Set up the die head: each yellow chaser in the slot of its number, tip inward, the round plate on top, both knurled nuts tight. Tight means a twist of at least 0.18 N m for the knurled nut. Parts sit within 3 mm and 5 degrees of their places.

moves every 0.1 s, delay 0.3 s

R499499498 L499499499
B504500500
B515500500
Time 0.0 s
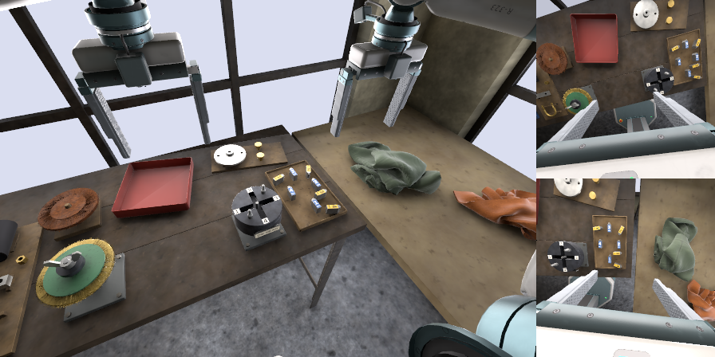C545 R553581365500600500596500529128e627528325 L454571336500600500596500530128e381518295

R499499500 B528500500
B535500500
B533500500
B523500500
hold
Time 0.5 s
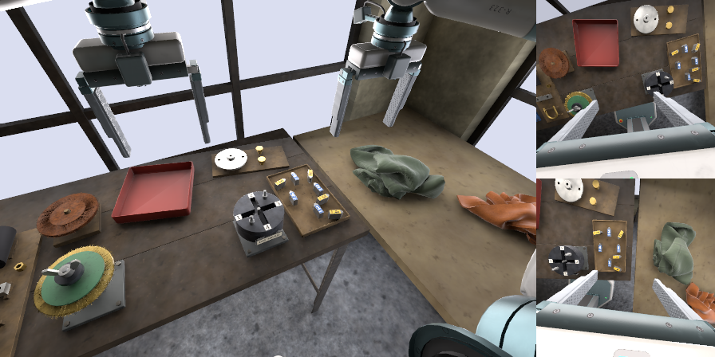C545 R553581366500600500596500529128e627528325 L454571337500600500595500530128e381518295

L502495490
hold
hold
hold
hold
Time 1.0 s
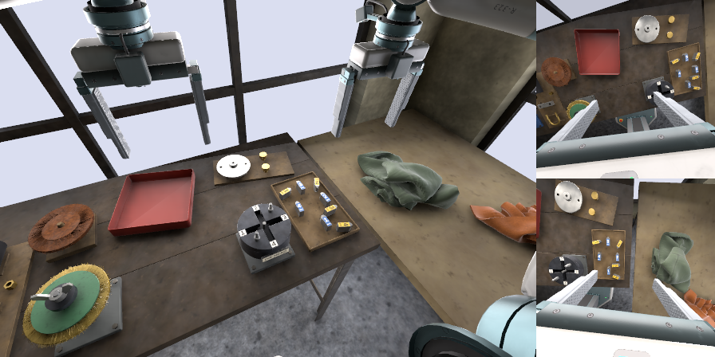C545 R554581364500600500596500529128e627528325 L454571335500600500596500530128e381518295

hold
hold
hold
hold
hold
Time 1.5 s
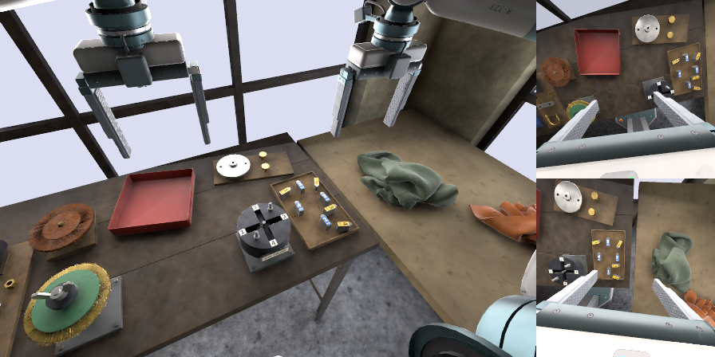C545 R553582365500600500596500529128e627528325 L454572336500600500596500530128e381518295

hold
hold
hold
R497499501500502500460 L497499497
R492499505500505500460 L492499496
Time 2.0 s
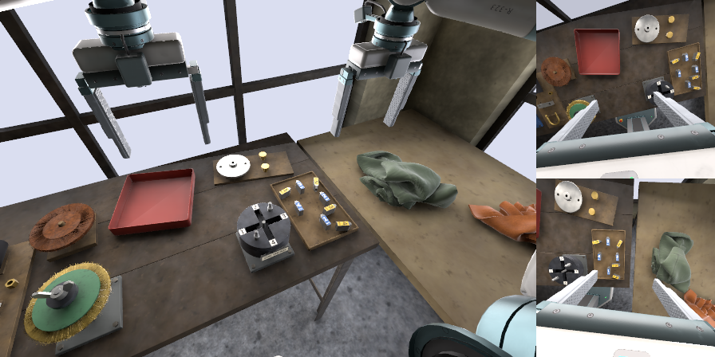C545 R553581365500600500596500529128e627528325 L454572336500600500595500530128e381518295

R481501516500512500460 L480499493
R470505526500519500460 L467499489
R462514534500525500460 L454500485
R460525536501527500474 L445500482
R467536529501523500500e467506525 L441500481e458510463
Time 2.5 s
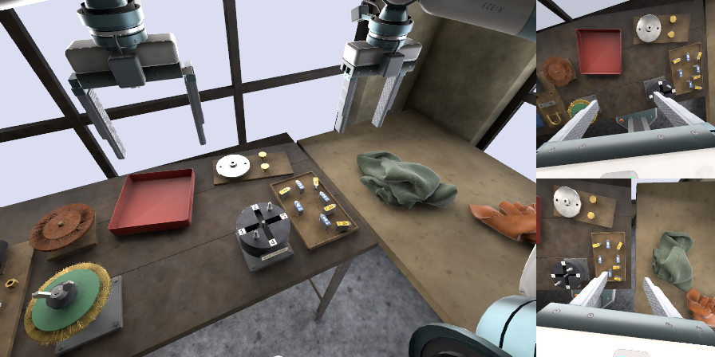C545 R550582368500600500597500523068e625527327 L451571335500600500595500530128e379519294

R477544520501516500500e478512519 L440499480e460509461
R488549510501509500500e489516512 L444499481
R495551504 L450498482
R498552501 L462499486
R500552500 L475499491
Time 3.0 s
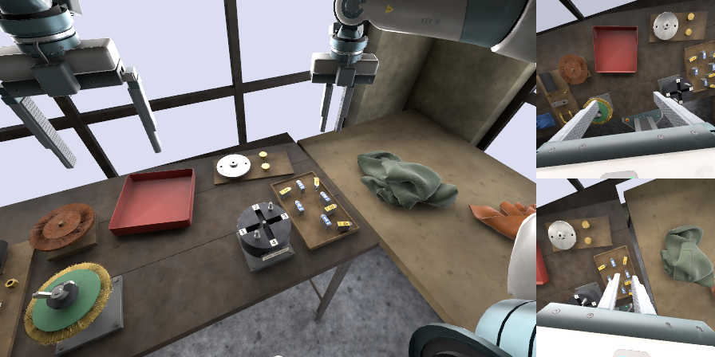C545 R538595380500600499600500493027e612529337 L429572328500600500596500530128e362523279

R500552499 L487500495
R501552499
R500552499e497523506
R500551499e496522506
R500547498e495521506
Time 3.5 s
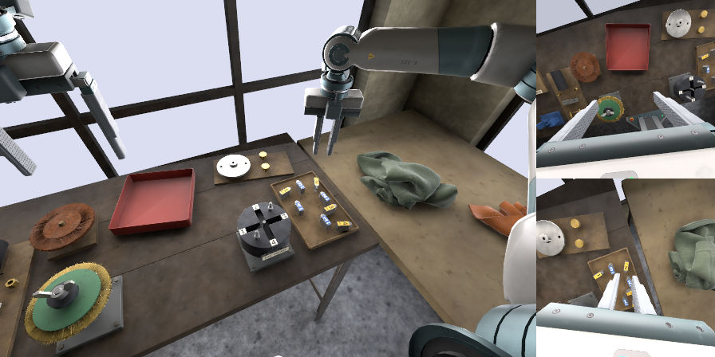C545 R538613381500600500600500491027e612536339 L419572325500600500596500530128e356525272

R500542498e495517505
R500531499e496514504
R500520499
hold
R500503499
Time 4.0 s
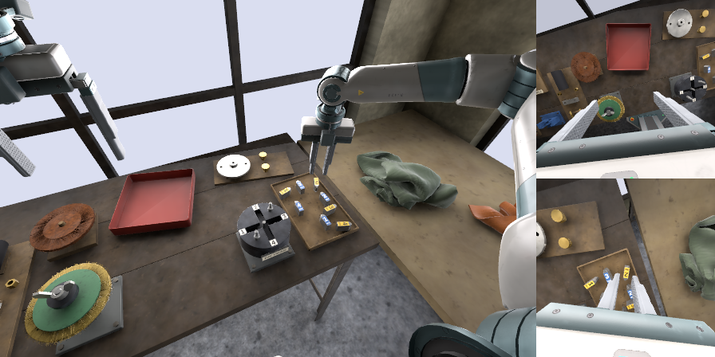C545 R538632380500600500600500492027e611544341 L418572325500600500595500530128e356525271

hold
hold
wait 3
R500498498 L500498498
hold
R500498498
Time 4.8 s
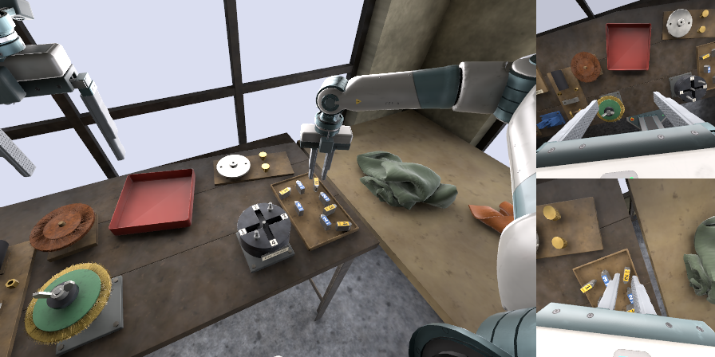C545 R538636380500600500600500492027e610547342 L418572325500600500596500530128e356525271

hold
L500499498
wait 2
R501502498
R502507498
R502515498
R501521499
R500520499
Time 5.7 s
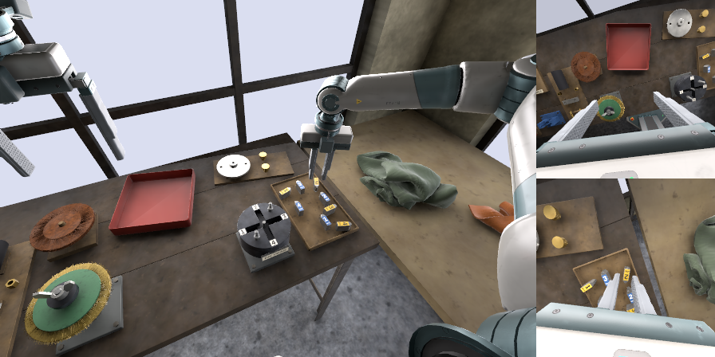C545 R538637380500600500600500492027e611547341 L418571325500600500596500530128e356525271

R500517499
R500511499
hold
hold
hold
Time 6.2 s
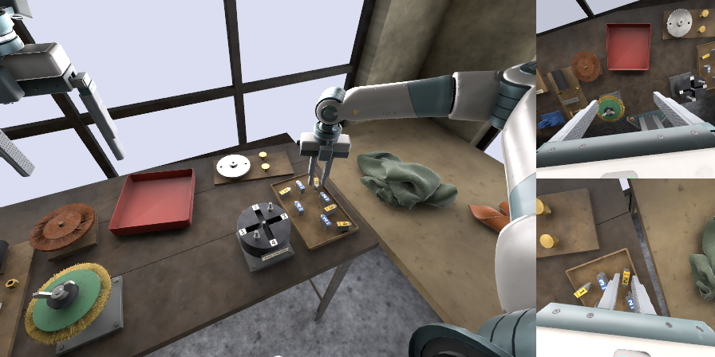C545 R538643380500600500600500492027e610550342 L418571325500600500595500530128e356525271

R500500499500500500473
hold
hold
hold
hold
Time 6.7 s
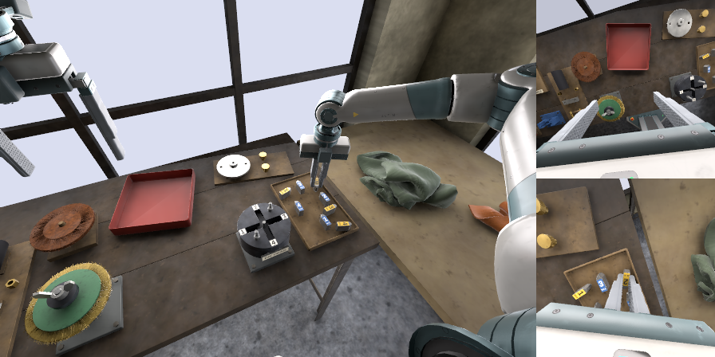C545 R538644380500600500600500492013e610551342 L418571325500600500596500530128e356525271

hold
R499494498
R497487496500499500500
R490470489500497500500
R481455480500494500500e493478502
R468442467500489500500e488471504
R458436457500486500500e482466506 L499499498
R451434449500484500500e473465509
R448436446500483500500e468464510
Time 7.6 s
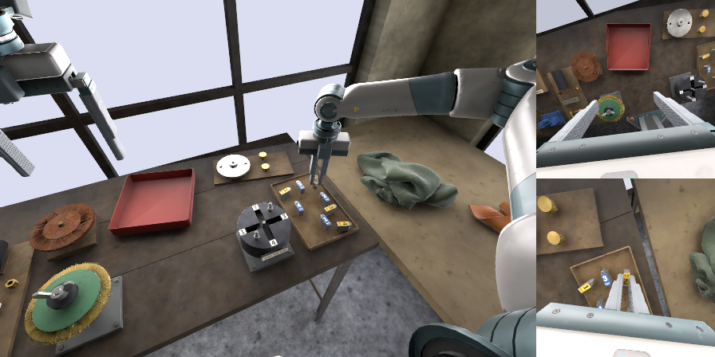C545 R536638378500600500600500494013e610548342 L418571325500600500596500530128e356525271

R447447444499482500500e461467512
R446460443499482500500e454473514
R446476443499482500500e450478515
R447487444499482500500
R453495450499484500500
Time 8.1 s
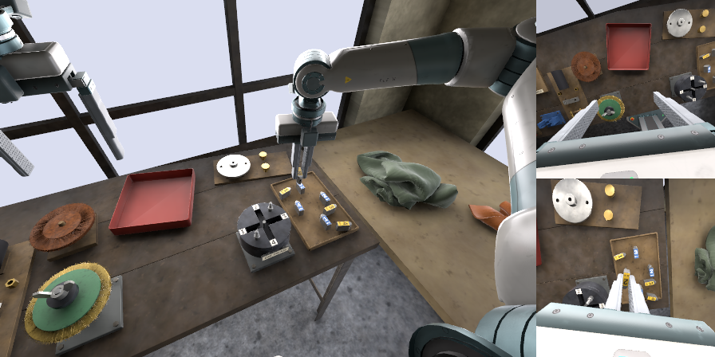C545 R518614360500600501599500514013e601534344 L418571325500600500595500530128e356525271

R460499457499486500500
R472506469
R483513480500494501500
R492520490
R497523495
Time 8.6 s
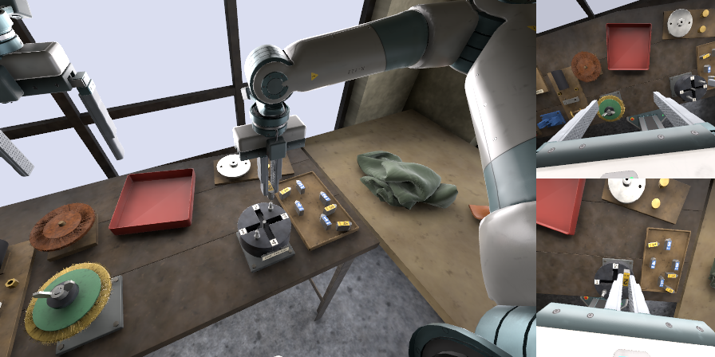C545 R498609339501600500593499537013e580528351 L418571325500600500595500530128e356525271

R500520498
R500515498
R500508499
hold
hold
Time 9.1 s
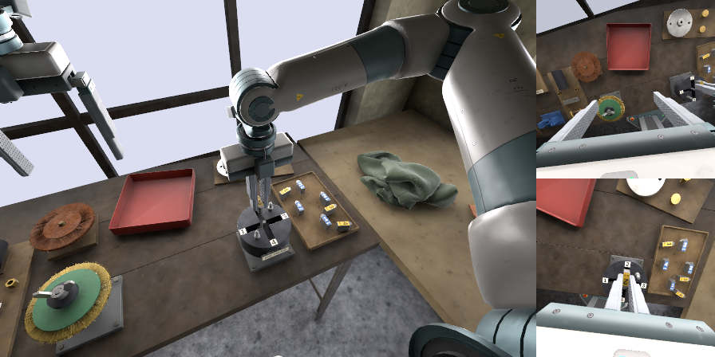C545 R495616336500600500591500541013e576532352 L418571325500600500596500530128e356525271

hold
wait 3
R502499499
R503499498
R503501498
R502503498
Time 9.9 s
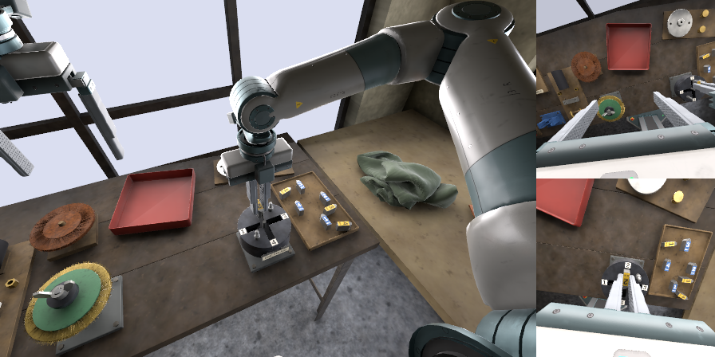C545 R495618336500600500591500541013e576533353 L418571325500600500595500530128e356525271

R501505499e499503501
R500506499e497502501
R500507499
R501507499
R501507499
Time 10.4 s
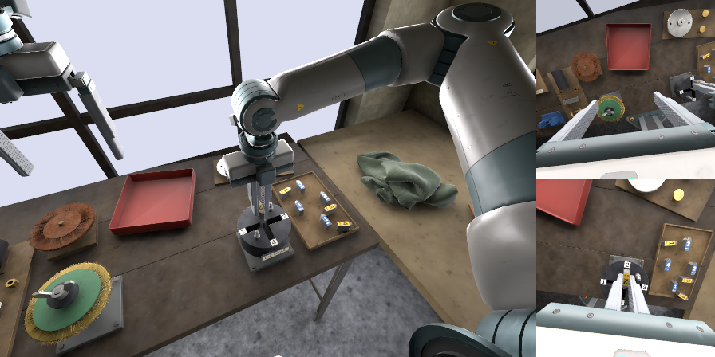C545 R495619336500600500591500541013e577534353 L418571325500600500596500530128e356525271

R501506499
R501506499
R500506499
R500507499
R500506499
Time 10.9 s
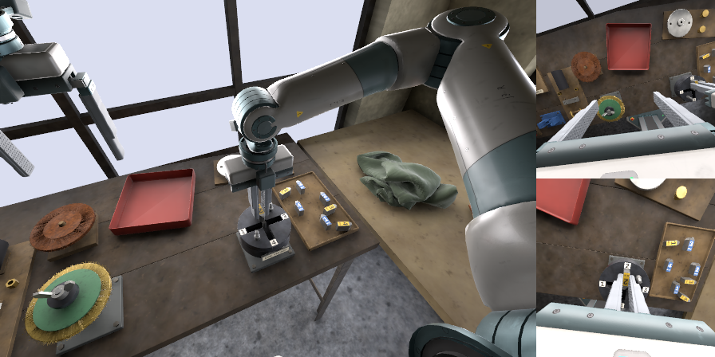C545 R495622335500600500591500541013e576536353 L418572325500600500596500530128e356525271

R501505499
hold
hold
hold
R501499499
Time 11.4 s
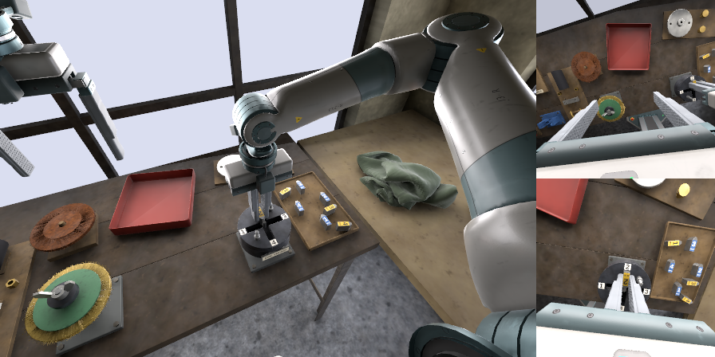C545 R495625336500600500591500541013e576537354 L418571325500600500596500530128e356525271

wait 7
R501499499500500500510
R500499499500500500507
hold
hold
R501498499
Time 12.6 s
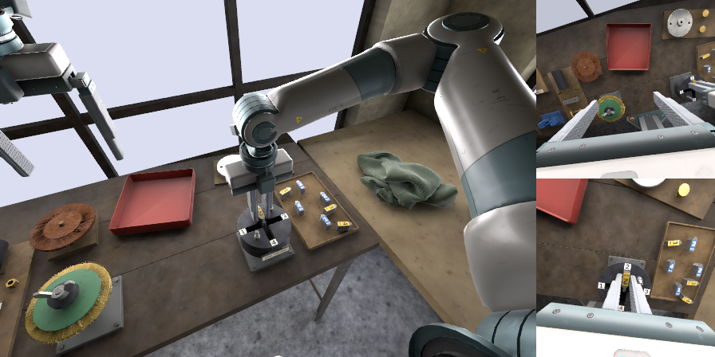C545 R495625335500600500591500541020e576537353 L418571325500600500596500530128e356525271

R501493500
R501485500500501500500
R502470503500504500500
R505460509500510500500
R513463523500525500500e519479491
R520474537500540500507e525485490
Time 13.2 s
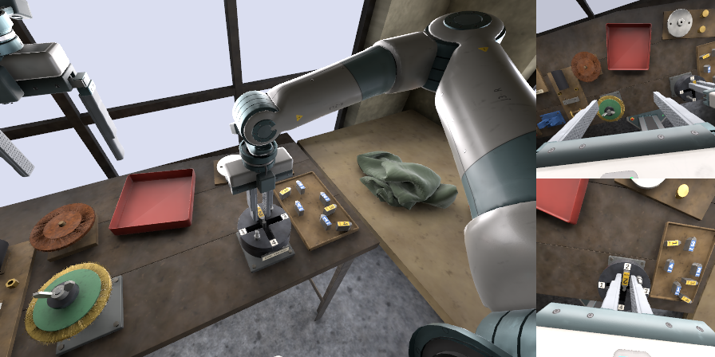C545 R495623336500600500591500540020e576536353 L418572325500600500596500530128e356525271

R527492551500556500500e530496491
R532508561500565500500e530507493
R534524566500570500500e528516495
R534537564500569500500e521523498
R530546555501560499500e514528501
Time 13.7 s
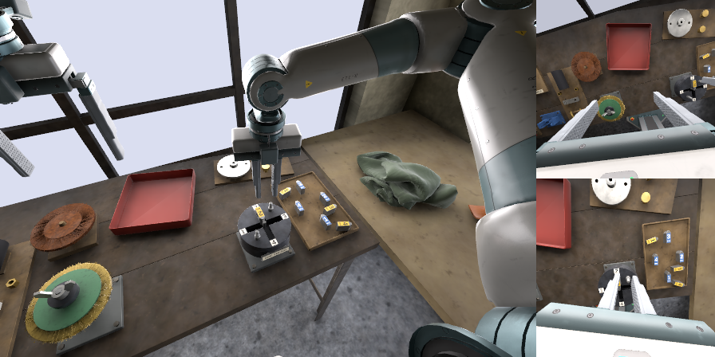C545 R501612347500600500600500498027e586530350 L418571325500600500595500530128e356525271

R524550543501547499500e507528503
R515549527501530499500e502527504
R508544514501517500500e499524504
R503532505
R501520501
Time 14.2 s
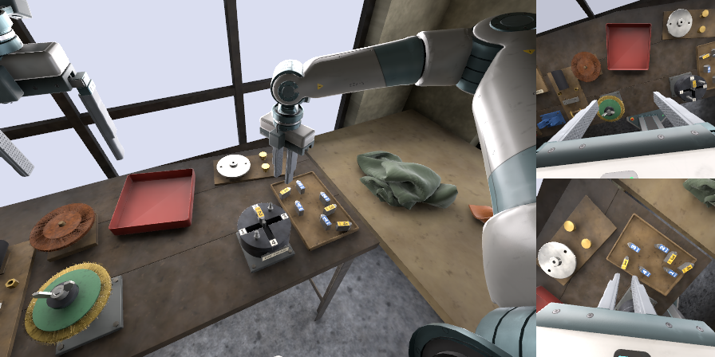C545 R511625368500600499571499430027e592537349 L418571325500600500596500530128e356525271

hold
R500504499
hold
hold
hold
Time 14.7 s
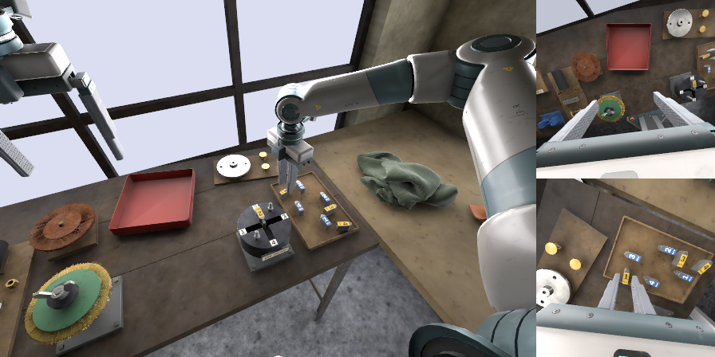C545 R513637372500600500560500420027e591544350 L418571325500600500596500530128e356525271

hold
R501501498
R501504498
R501510498
R501515498
R501515499
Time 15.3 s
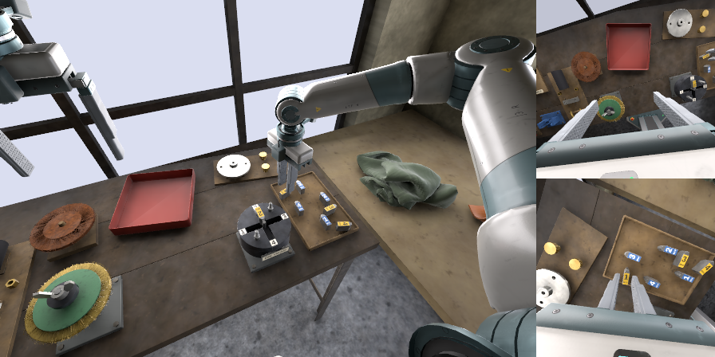C545 R513638372500600500560500420027e591544350 L418571325500600500595500530128e356525271

R500512499
R500507499
R500504499
hold
hold
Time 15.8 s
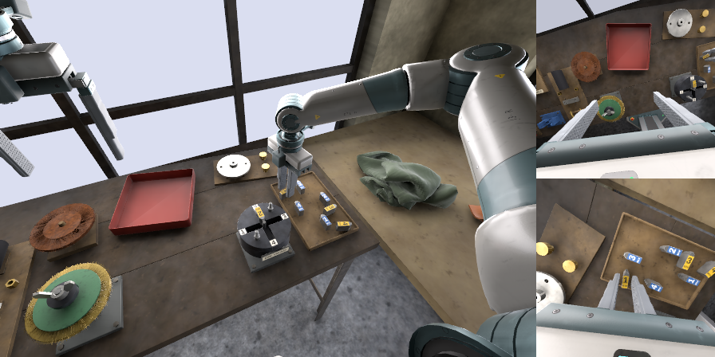C545 R513643371500600500560500420027e591547350 L418571325500600500596500530128e356525271

hold
R500499499500500500473
hold
hold
hold
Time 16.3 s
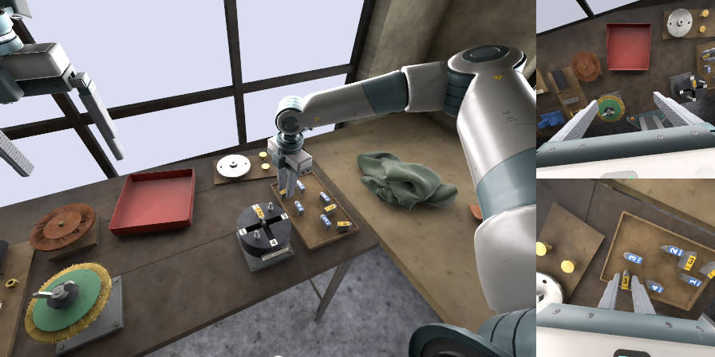C545 R513644371500600500560500420013e591548351 L418571325500600500596500530128e356525271

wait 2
R500493499
R500484498
R499467496
R496451490500501500500e503473496
R489438476500503500500e497464496
R481432461500505500500e492459496
R474430445500508500500e484458497
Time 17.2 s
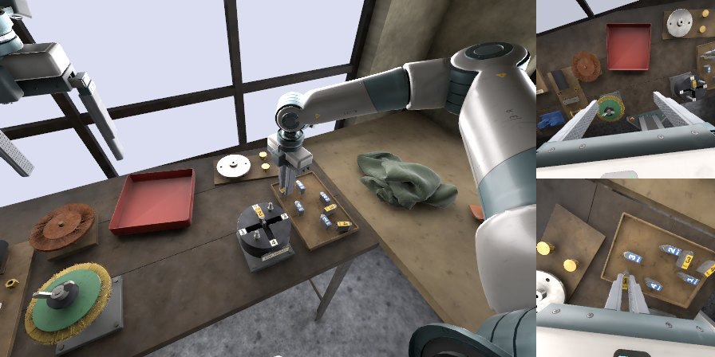C545 R513640371500600500560500420013e592546350 L418571325500600500596500530128e356525271

R468432434500509500500e477456497
R466444427499510499500e469459499
R465459425499511499500e462465501
R467477429499510499500e458473503
R470491436499509500500e458482504
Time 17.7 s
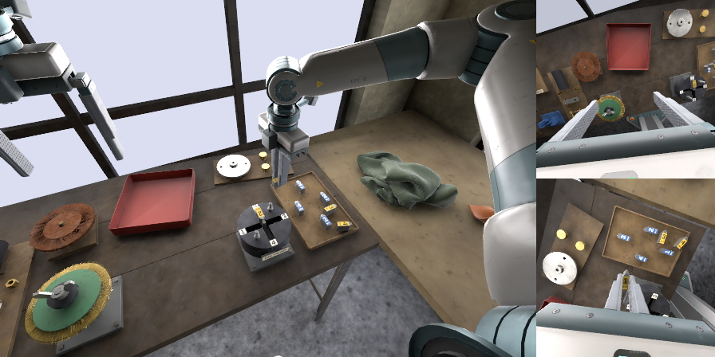C545 R506616357500600501554501416013e589531349 L418571325500600500596500530128e356525271

R478505451499507500500
R486516467
R492525482
R497530491
R499526496500501501500
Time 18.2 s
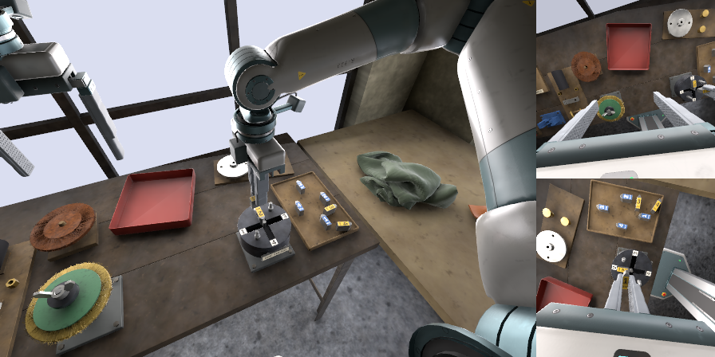C545 R494607331501600500542500409013e573520350 L418571325500600500595500530128e356525271

R500519498
R501510499
hold
R501501499
hold
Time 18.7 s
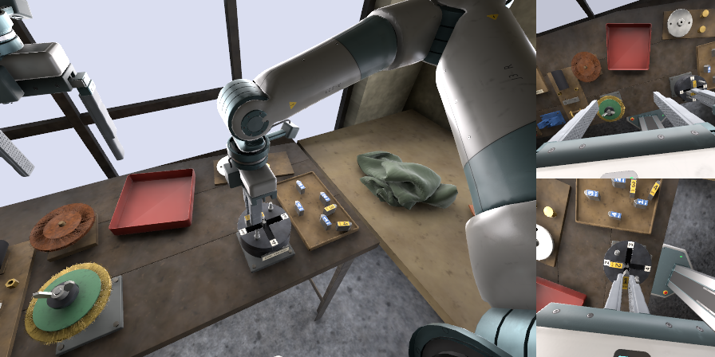C545 R492616328500600500541500409013e570525352 L418572325500600500596500530128e356525271

hold
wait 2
R501501499
R501503499
R501505499
R501506499
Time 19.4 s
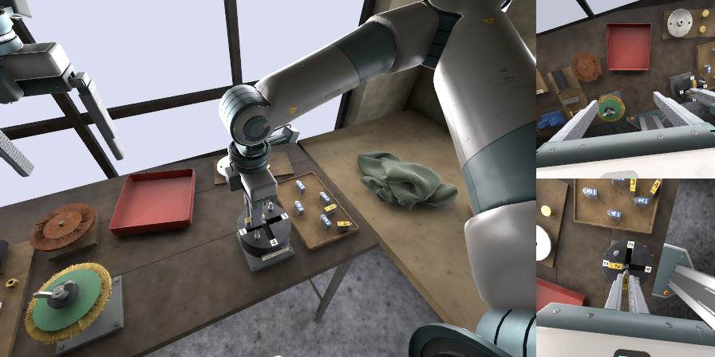C545 R492618328500600500541500409013e570526352 L418571325500600500595500530128e356525271

R500507499
R500507499
R500507499e497503501
R501506499
R501506499
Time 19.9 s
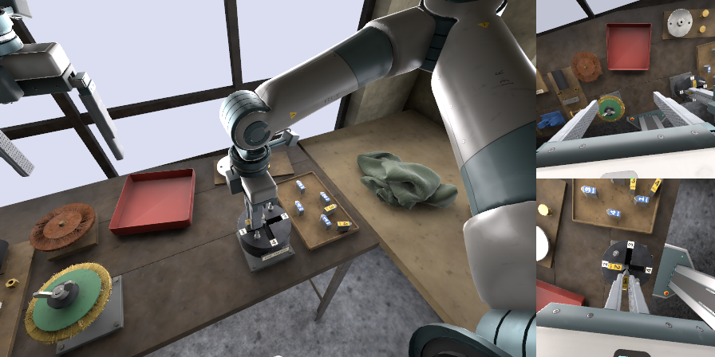C545 R492620327500600500541500409013e569527352 L418571325500600500596500530128e356525271

R501506499
R501506499
R501506499
hold
R500502499
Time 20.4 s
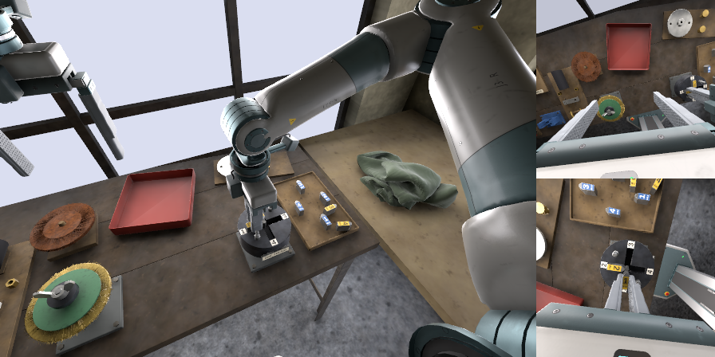C545 R492623327500600500541500409013e569529353 L418571325500600500596500530128e356525271

hold
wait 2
R501500499500500500510
R501500499500500500507
hold
hold
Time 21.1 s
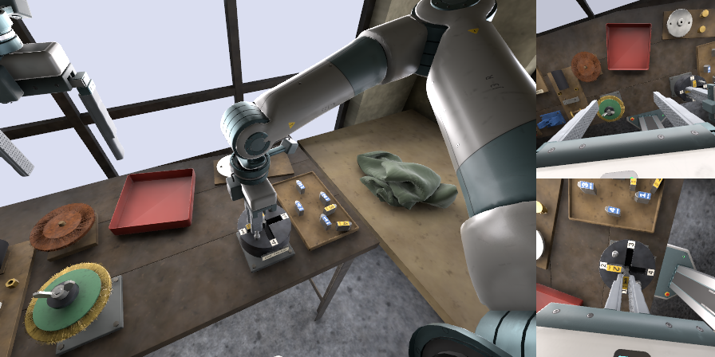C545 R492624328500600500541500409013e568530353 L418571325500600500596500530128e356525271

hold
R501494499
R501487499500501500500
R503472501500505500500
R507461503500511500500
R515460508500525500500e524474489
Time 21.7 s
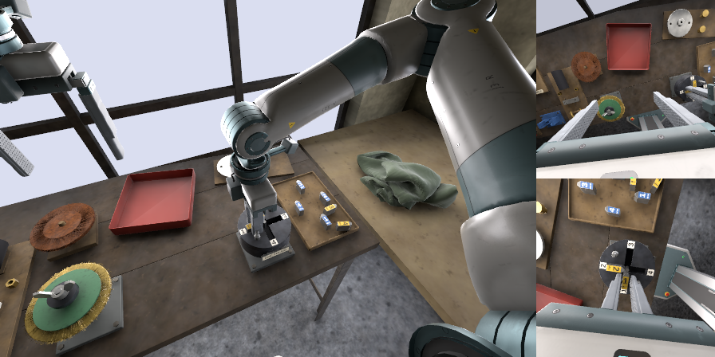C545 R492624327500600500541500409020e568530353 L418571325500600500596500530128e356525271

R525468511500539500500e532477487
R533480516500553500500e540485487
R539490519500562500500e544491486
R541496521500567500500e545496486
R542498521500569500500e545496484
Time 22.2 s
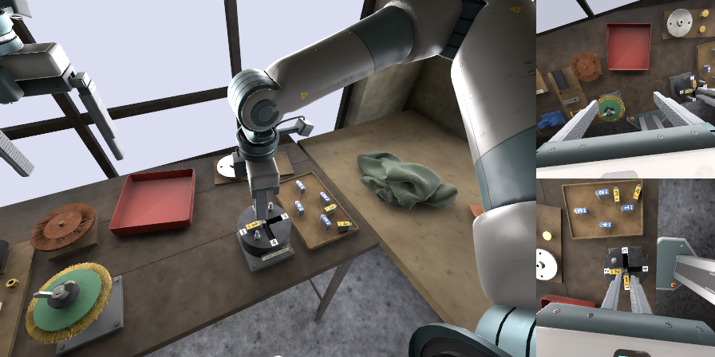C545 R498611331500600500507500400020e578521349 L418572325500600500596500530128e356525271

R542499521500570500500
R543499521500570500500
R543499521500570499500e541501482
R543500521500570499500e540500481
R542501521500570499500
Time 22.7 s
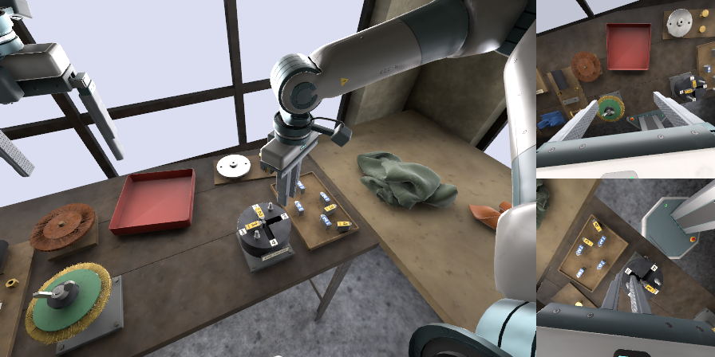C545 R512610338500600500433499426020e592519344 L418572325500600500596500530128e356525271

R542503521500570499500
R542511521500570499500
R542520521500570499500e532514485
R541532521500568499500e531527489
R539540519501564499500e527534492
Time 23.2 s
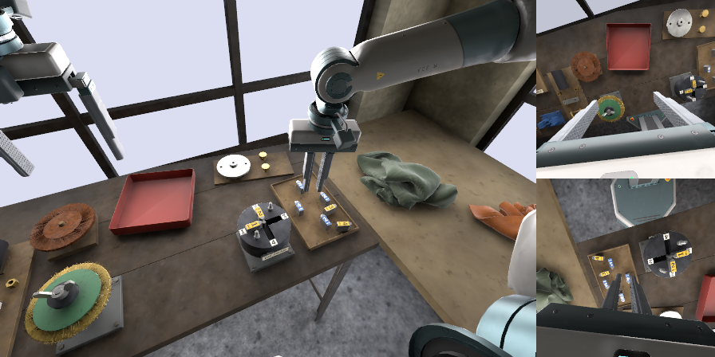C545 R528611347500600499400500510020e608520337 L418571325500600500596500530128e356525271

R532546515501553499500
R524547511501540500500e514537499
R514544507501524500500e507535503
R508539503e504531504
R503528501500505500500
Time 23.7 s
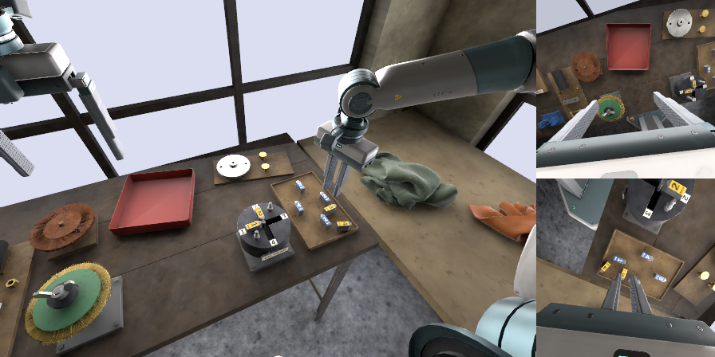C545 R542624354500600499440500580020e620530332 L418571325500600500596500530128e355525271

R501518500
R500509499
hold
hold
hold
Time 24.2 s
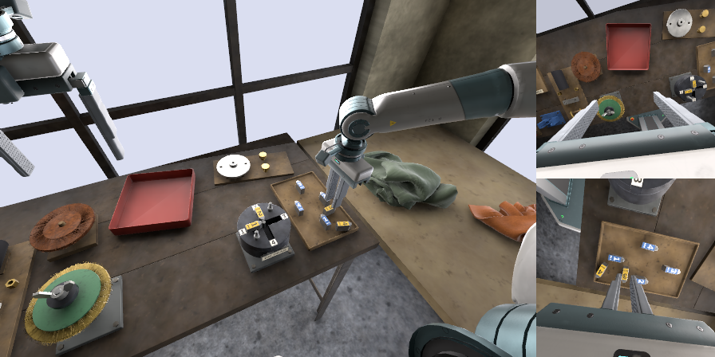C545 R545637356500600499454500589020e622541333 L418571325500600500595500530128e356525271

hold
R500501498
R499504497
R499511497
R499516497
R500516498
R500513499
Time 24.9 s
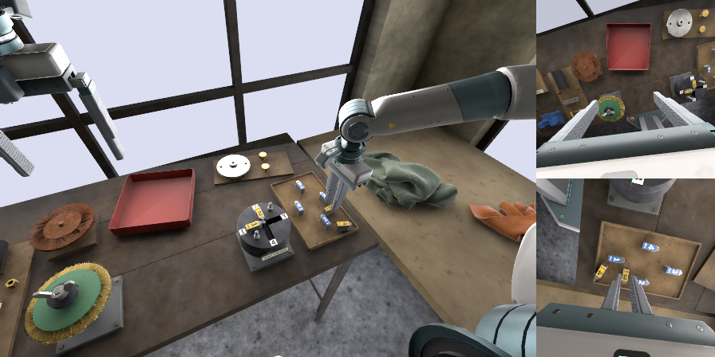C545 R545638356500600499454500589020e622541333 L418571325500600500596500530128e356525271

R500507499501500500500
R500504499
hold
hold
hold
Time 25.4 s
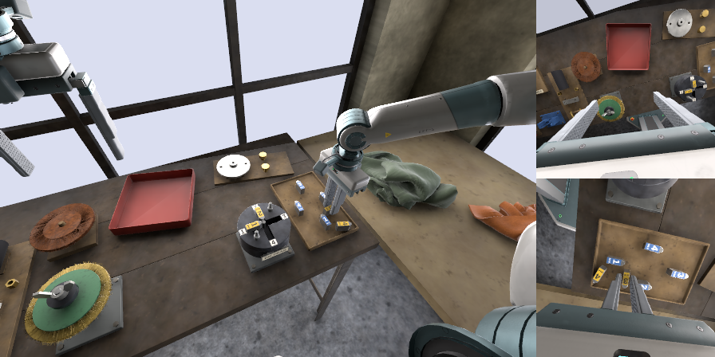C545 R545644355500600500454500589020e621544334 L418571325500600500596500530128e356525271

R500499499500500500480
hold
hold
hold
hold
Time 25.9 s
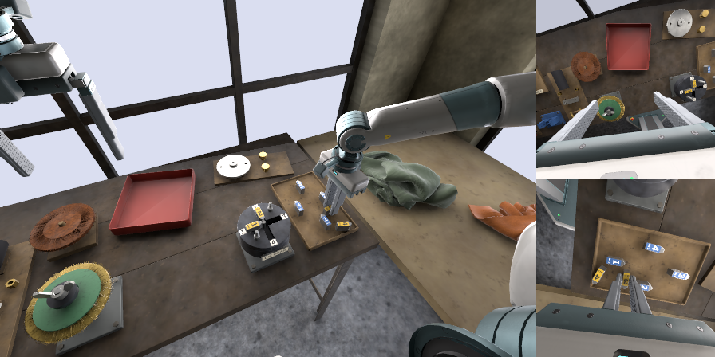C545 R545644355500600500454500589013e621544334 L418571325500600500596500530128e356525271

hold
R500494499
R499486498500498500500
R495469497500491500500e498484499
R491454494500481500500e497476498
R483441491500466500500e493471500
R476436486500451500500e486468503
R471437483500440500500e481468506
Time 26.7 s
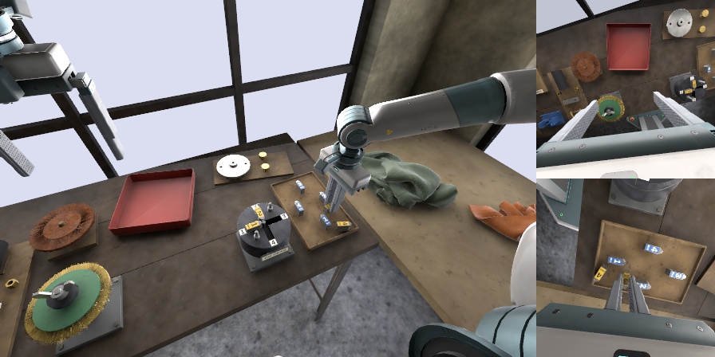C545 R544639355500600500450500587013e621543333 L418571325500600500596500530128e356525271

R468444481500433500500e478470508
R467459480500430500500e473479512
R466475480500429500500e471486515
R466488481500429500500e470492517
R467495481500429500500e468497518
